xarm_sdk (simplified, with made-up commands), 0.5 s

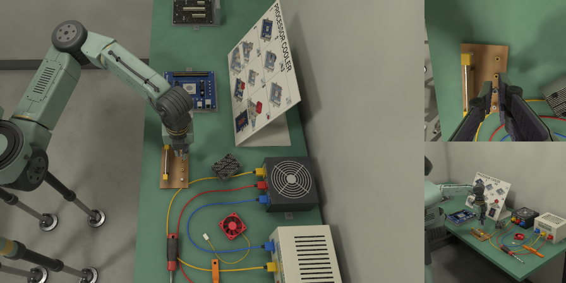R 619 106 881, 0 0 -100, 100 4 0, 8. Camera 668 -338 1745, 5 48 -87, 100 -4 3
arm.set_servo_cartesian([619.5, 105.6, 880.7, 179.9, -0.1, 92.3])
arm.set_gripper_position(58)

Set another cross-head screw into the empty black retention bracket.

arm.set_servo_cartesian([610.5, 240.1, 905.9, 180.0, -0.2, 103.5])
arm.set_gripper_position(52)
